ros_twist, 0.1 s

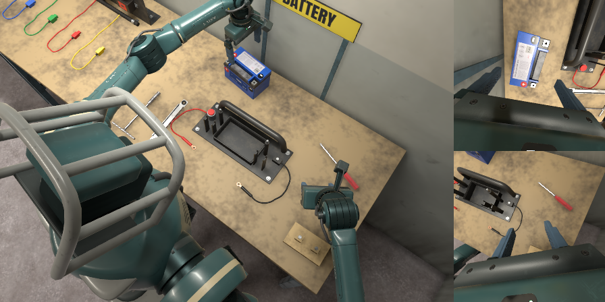R 433 -213 978, 37 37 -85, 69 -72 -1, 60. L 629 258 952, 0 -10 -100, -100 -3 0, 110. Base. Camera 100 -264 1861, 24 30 -92, 72 -69 -4

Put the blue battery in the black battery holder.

right_twist: {linear: {x: 0.007, y: -0.012, z: -0.040}, angular: {x: -0.03, y: 0.05, z: 0.03}}
right_gripper: {position: 0.060}
left_twist: {linear: {x: 0.000, y: 0.000, z: 0.000}, angular: {x: 0.00, y: 0.00, z: 0.00}}
left_gripper: {position: 0.110}
cmd_vel: {linear: {x: 0.000, y: 0.000}, angular: {z: 0.00}}
